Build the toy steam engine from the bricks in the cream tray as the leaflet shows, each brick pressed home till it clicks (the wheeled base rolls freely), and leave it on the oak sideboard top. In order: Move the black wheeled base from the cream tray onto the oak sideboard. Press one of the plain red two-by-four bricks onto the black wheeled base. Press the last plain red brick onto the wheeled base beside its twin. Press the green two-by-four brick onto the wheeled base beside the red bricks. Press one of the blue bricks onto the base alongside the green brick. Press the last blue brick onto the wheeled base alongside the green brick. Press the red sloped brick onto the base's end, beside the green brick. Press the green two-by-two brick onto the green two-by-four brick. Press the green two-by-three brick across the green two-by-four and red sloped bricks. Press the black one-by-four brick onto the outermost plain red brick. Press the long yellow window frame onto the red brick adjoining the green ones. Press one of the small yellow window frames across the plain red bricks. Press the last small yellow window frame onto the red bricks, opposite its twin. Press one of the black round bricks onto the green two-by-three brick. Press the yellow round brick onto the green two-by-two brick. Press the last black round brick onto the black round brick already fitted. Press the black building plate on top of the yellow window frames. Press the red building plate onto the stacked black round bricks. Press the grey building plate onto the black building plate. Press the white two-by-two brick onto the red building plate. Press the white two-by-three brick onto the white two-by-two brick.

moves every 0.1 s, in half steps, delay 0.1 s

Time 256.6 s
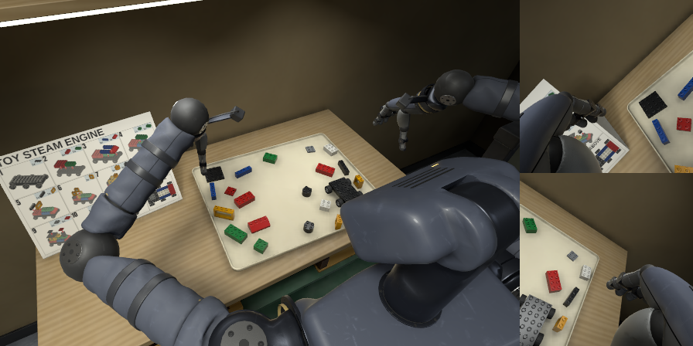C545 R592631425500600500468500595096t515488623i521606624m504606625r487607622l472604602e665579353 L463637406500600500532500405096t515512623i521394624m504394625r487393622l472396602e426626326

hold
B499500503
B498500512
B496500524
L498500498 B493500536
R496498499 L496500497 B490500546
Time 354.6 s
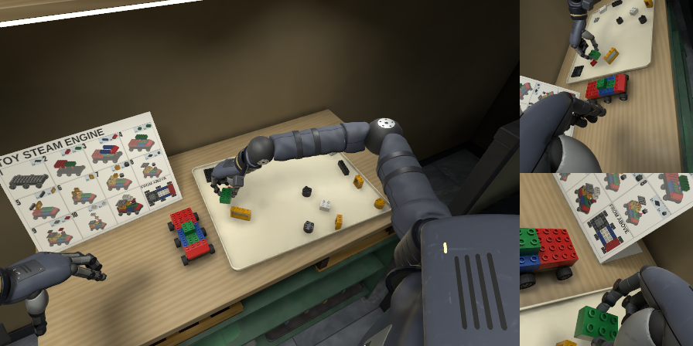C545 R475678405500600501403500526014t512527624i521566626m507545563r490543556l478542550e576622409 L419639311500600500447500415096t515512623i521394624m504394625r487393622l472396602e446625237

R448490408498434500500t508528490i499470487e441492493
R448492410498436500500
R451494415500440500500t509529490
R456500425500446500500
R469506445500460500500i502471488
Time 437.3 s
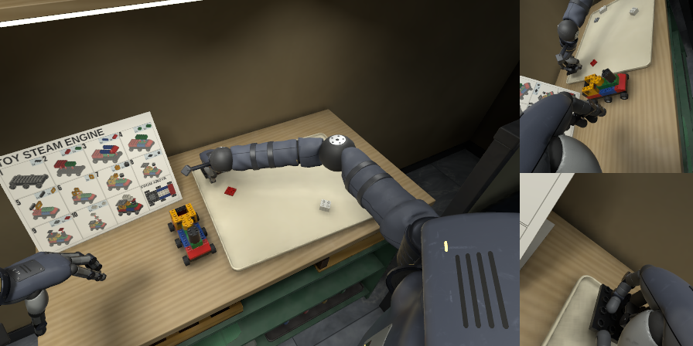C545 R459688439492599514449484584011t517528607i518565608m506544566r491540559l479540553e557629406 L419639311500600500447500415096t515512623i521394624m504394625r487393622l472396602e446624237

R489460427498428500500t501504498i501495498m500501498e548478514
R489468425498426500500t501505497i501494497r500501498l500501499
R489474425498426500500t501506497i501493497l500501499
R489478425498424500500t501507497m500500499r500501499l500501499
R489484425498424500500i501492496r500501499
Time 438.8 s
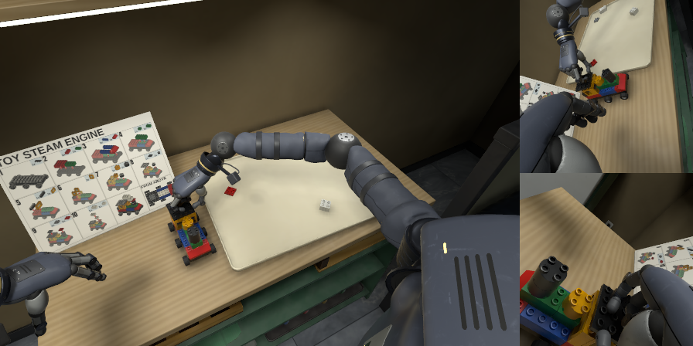C545 R452678393487599493414485451012t517528606i518565608m506545563r490543556l478542551e556631406 L419639311500600500447500415096t515512623i521394624m504394625r487393622l472396602e446625237

Rt500502499m500500502
R502502500500504498500
R504506500500508496500
R504506500
R502506500
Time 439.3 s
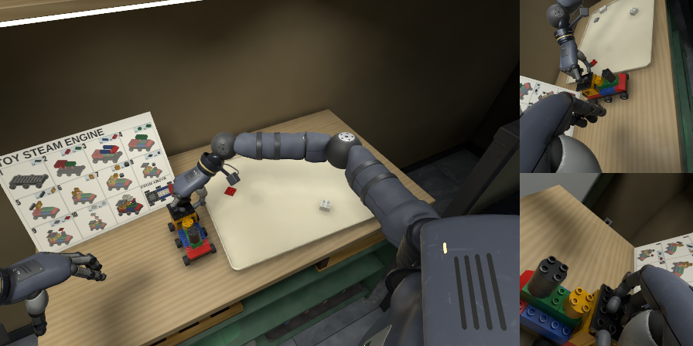C545 R452679393488599493412486454012t517528607i518565608m506545565r490543557l479541552e557631406 L419639311500600500447500415096t515512623i521394624m504394625r487393622l472396602e446625237

hold
R498502498r500499501
R500504500
R502510500t500503499
R502526502t501504498m500500499r499501499
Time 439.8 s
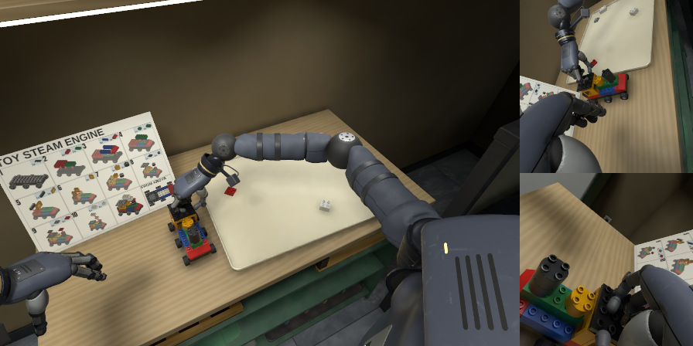C545 R452679393488599493412486455012t517528607i518565607m506545565r490542558l479541552e557631406 L419639311500600500447500415096t515512623i521394624m504394625r487393622l472396602e446625237

R504542501t501505498i501494498l500501499
R504542501m500500498
Rt500506498i501492499r500501499
Rt500507498
hold
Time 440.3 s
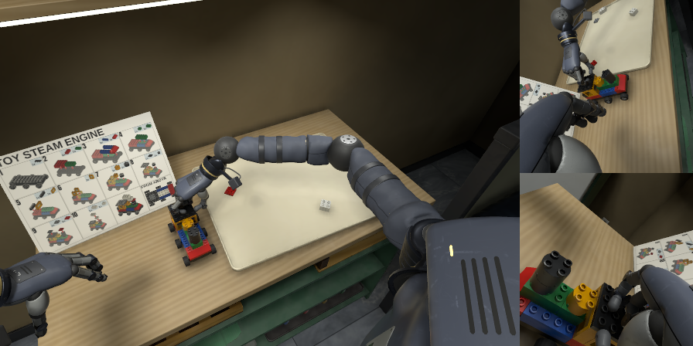C545 R452681393485599492412483455012t518528606i518566605m506545563r490543557l478542551e557633406 L419639310500600500447500415096t515512623i521394624m504394625r487393622l472396602e446625237

hold
R500518502501500496500t500506498i501492499
R500502500t500503499i500496500
R498498502t500500499i500501500
R500496502500500496500t500498500i500502500
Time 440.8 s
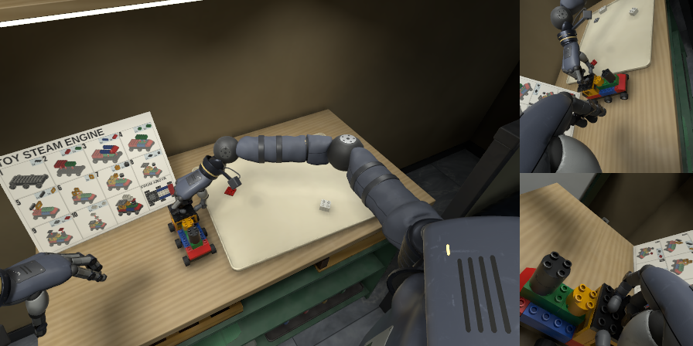C545 R452680393486599493412485455012t517528606i518565606m506545563r490543556l478542551e557632406 L419639311500600500447500415096t515512623i521394624m504394625r487393622l472396602e446625237

R502484498t500497500i500503499
R500472498t500497500i500502500m500500501
R499478504t500498500i500502501m500499505r500499502l500500503
R495494509500500502500m500500506r500497504l501498505
R494506515499500504500i499501501m500500506r500498507l500499503
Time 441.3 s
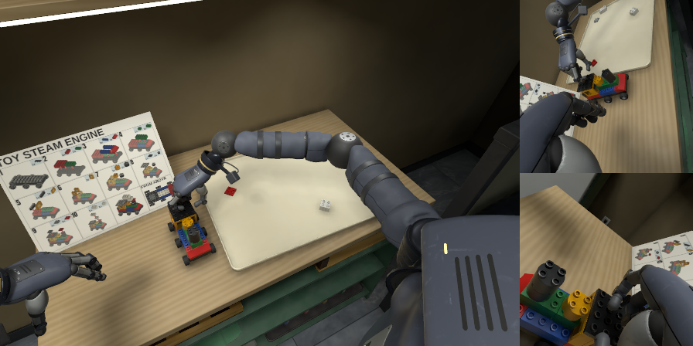C545 R452676394488599492412486455017t517525606i518569606m506544566r490543558l478542553e557631406 L419639311500600500447500415096t515512623i521394624m504394625r487393622l472396602e446625237

R492510519499500504500i499501501m500500506r500499505l501498504
R494506513500500504500m500499505r500500504
Rl501499503
Rr500500502l500500502
R502500500
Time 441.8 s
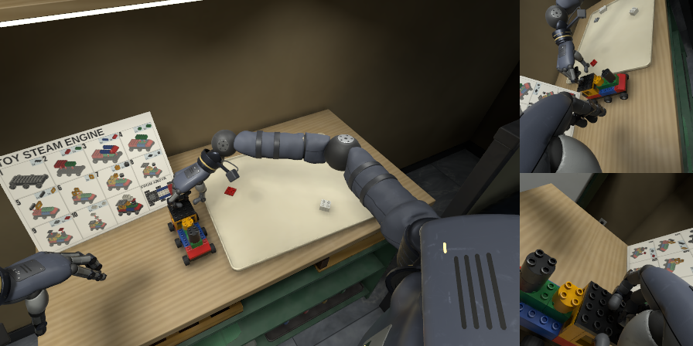C545 R451678397485599492412483455017t517524606i517570608m506543574r490541565l479539558e556632405 L419639311500600500447500415096t515512623i521394624m504394625r487393622l472396602e446625237

hold
R498506500
R498512500e494500499
R500520502e498500500
R502528502
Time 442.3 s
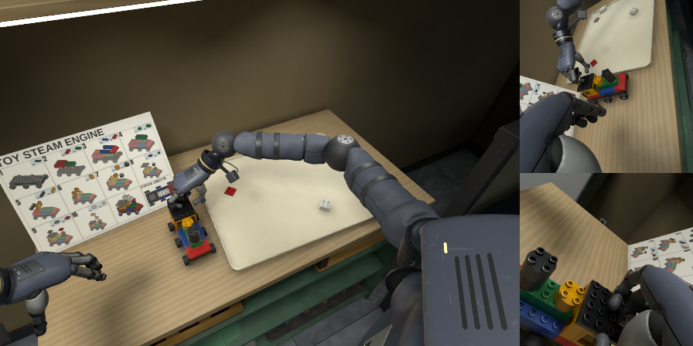C545 R450679397485599492412483455017t517524606i517570608m506543574r490541566l479539559e556632405 L419639311500600500447500415096t515512623i521394624m504394625r487393622l472396602e446625237

R504534501
R504544501
R504544503
Ri499500504
Ri499500505
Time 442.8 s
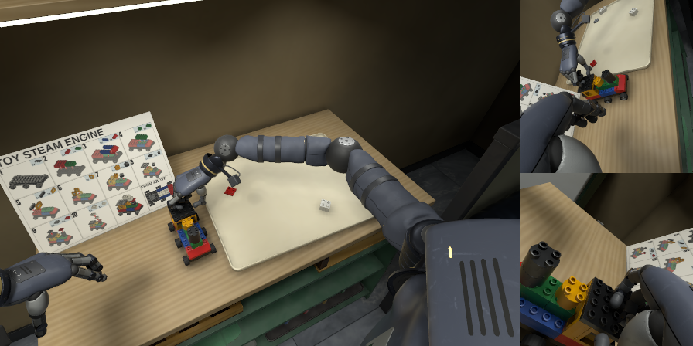C545 R450681397481598492413479455018t517524606i517570604m506543574r490541566l479539559e557634405 L420639310500600500447500415096t515512623i521394624m504394625r487393622l472396602e446625237

Ri499500506
Ri499500507
hold
R502536502501498490500i499500507
R500518502
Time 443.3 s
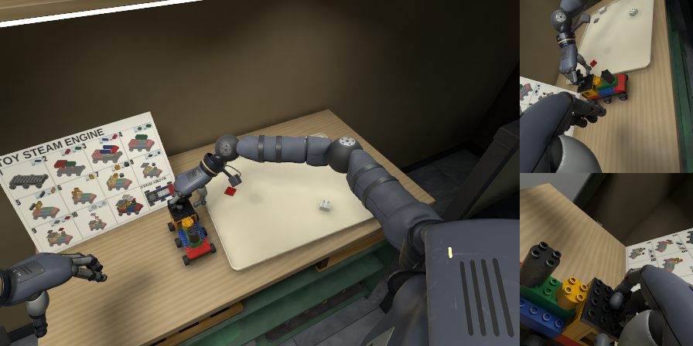C545 R450681397480598491413479456018t517524606i517570606m506543574r490541566l479539559e557634405 L420639310500600500447500415096t515512623i521394624m504394625r487393622l472396602e446625237

R500502500
R498496500
R498492500
R500484498i500501500
R501480496i500501498
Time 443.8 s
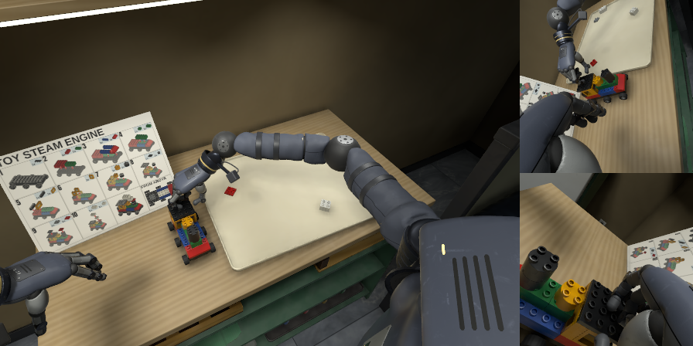C545 R450679397485598491413482455018t517524606i516570612m506543574r490541566l479539559e556632405 L419639311500600500447500415096t515512623i521394624m504394625r487393622l472396602e446625237

R503488496i500500496
R505498493
R510506487i500500498
R512508482
R508506487
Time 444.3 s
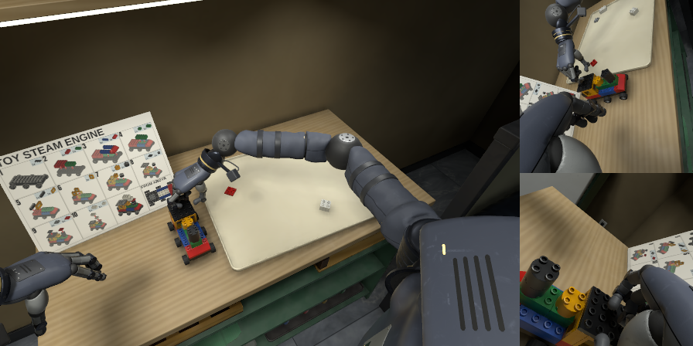C545 R452677395485599492413483455018t517524606i517570608m506543574r490541566l479539559e558632406 L419639311500600500447500415096t515512623i521394624m504394625r487393622l472396602e446625237

hold
hold
hold
hold
R500504502
R500512504
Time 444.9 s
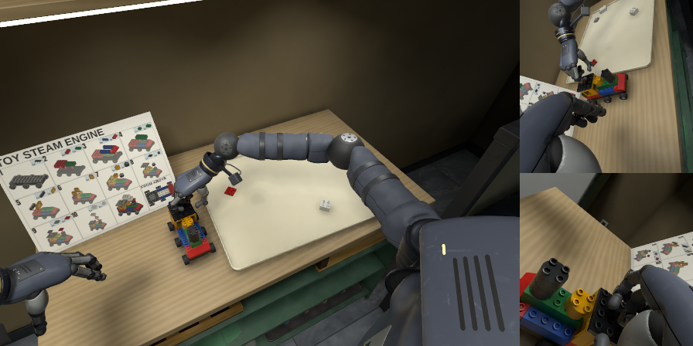C545 R453678394485599492412483455018t517524606i517570608m506543574r490541566l479539559e558632406 L419639311500600500447500415096t515512623i521394624m504394625r487393622l472396602e446625237

R500522504
R500528502e500508498
R502532502e500508498
R504540501e500512498
R504540501i499500503e500514498
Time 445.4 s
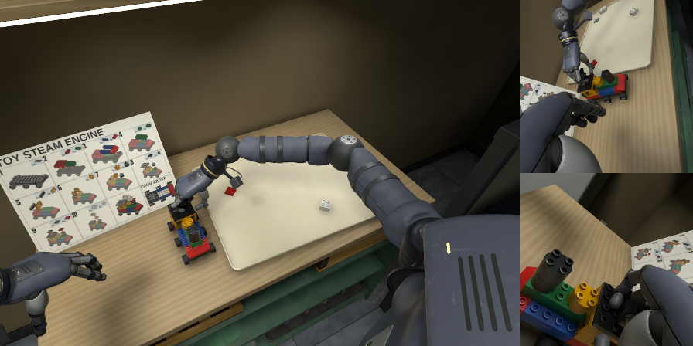C545 R452681394482598491413480455017t517524606i517569604m506543574r490541566l479539559e558634406 L419639310500600500447500415096t515512623i521394624m504394625r487393622l472396602e446624237

R504536503i499501505e502506500
Ri499501506e500508498
hold
Ri499501507
Ri499502507
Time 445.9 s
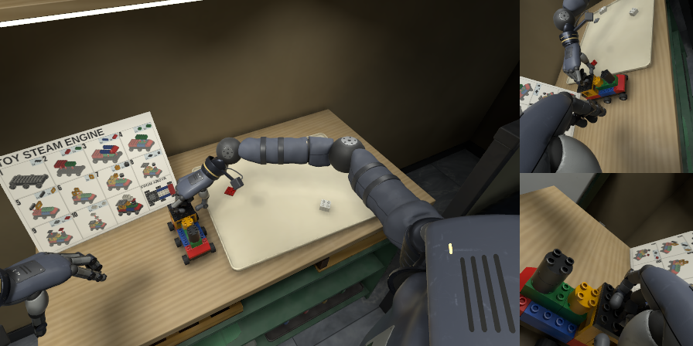C545 R452681394482598491413479455017t517524606i517569604m506543574r490541566l479539559e559634406 L419639310500600500447500415096t515512623i521394624m504394625r487393622l472396602e446624237

Ri499502508
hold
R504528503i498503508
R502510502i498504508
R500500502
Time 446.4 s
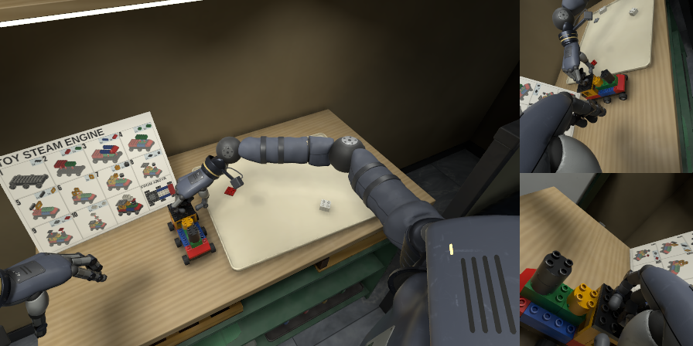C545 R453680394483598491413481455017t517524606i517568609m506543574r490541566l479539559e559634406 L419639310500600500447500415096t515512623i521394624m504394625r487393622l472396602e446624237

R500498502i499505505
R500490498i499505503
R500478498i499504501
R500474498i500500497
Ri501497495
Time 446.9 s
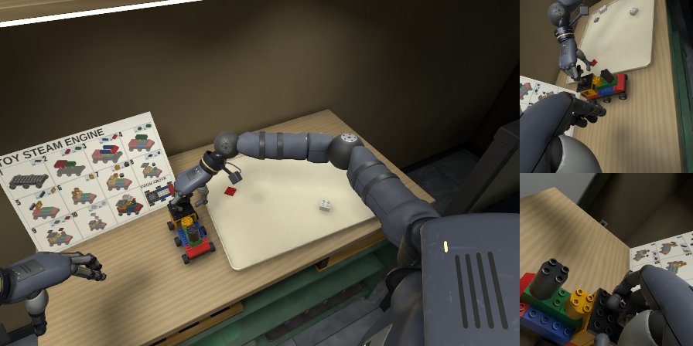C545 R452676394485598492412483455019t517524606i516573612m506543574r490541566l479539559e558631406 L419639311500600500447500415096t515512623i521394624m504394625r487393622l472396602e446624237

hold
hold
hold
R512498519500512500500t499500500i500498499e521486507
R527498539502526498500t500502499i501496498m500500499r500500499
R542506559501538496500t500502500i501497499m500500501r500499500
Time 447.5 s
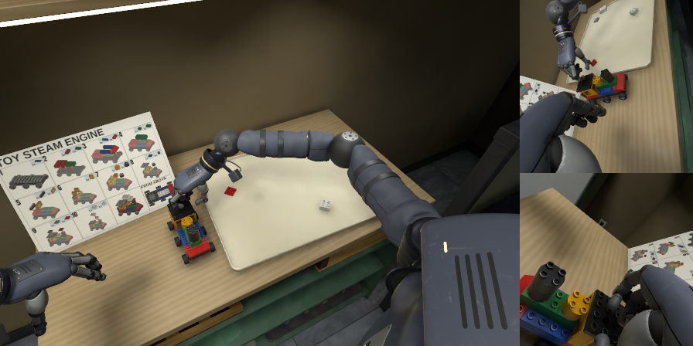C545 R454676397485599493410483460017t517524606i517569608m506543574r490541566l479539559e563629407 L419640311500600500447500415096t515512623i521394624m504394625r487393622l472396602e446625237

R549516570501546494500t500501500m500501500
R552526576501550494500t500504499i500496499m500500498r500500498l500500498
R550528574501548494500t500499500i499500500m499500500r500501500l501500500
R549530572501548494500t500503500i500497500m500500499r500500499l500500499
R549532572501548494500t500500501i500501501m500500502r500500502l500500501e536494501
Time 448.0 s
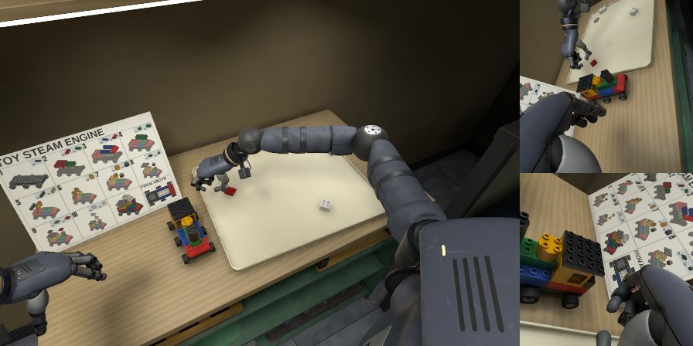C545 R468681416489599500401489502013t517527606i518565607m506543573r490540565l479539559e577627409 L419639311500600500447500415096t515512623i521394624m504394625r487393622l472396602e446625237

R545534567499544494500i500501501m500500501r500500501e528494501
R539534558500538496500e520502500
R527532539500526496500e510502501
R515524522500514498500e506502499
R505510509500506500500
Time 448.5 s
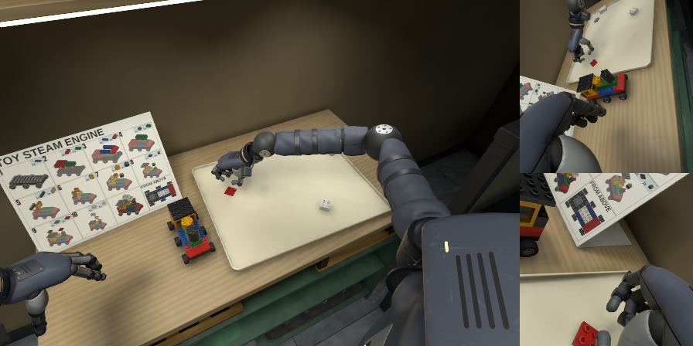C545 R478690431493600502406493535012t517528606i518566608m506543574r490540566l478539559e582627409 L419639311500600500447500415096t515512623i521394624m504394625r487393622l472396602e446625237

R502502504
hold
hold
R498520500502502498500
R498538500
